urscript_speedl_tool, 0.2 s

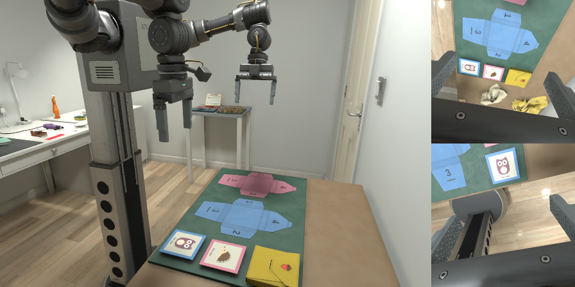R -96 166 605, 0 100 0, -34 0 -94, 110. L 132 147 906, -9 97 -23, 94 1 -34, 110. Base. Camera 521, 0 32 95, 100 1 0

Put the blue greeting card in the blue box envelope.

speedl(in_tool([0.002, -0.001, 0.107, 0.00, 0.00, 0.00]), a=5) # right
rq_move(0) # right
speedl(in_tool([0.027, 0.003, 0.099, 0.00, 0.00, 0.00]), a=5) # left
rq_move(0) # left
set_base([0.000, 0.000, 0.00])
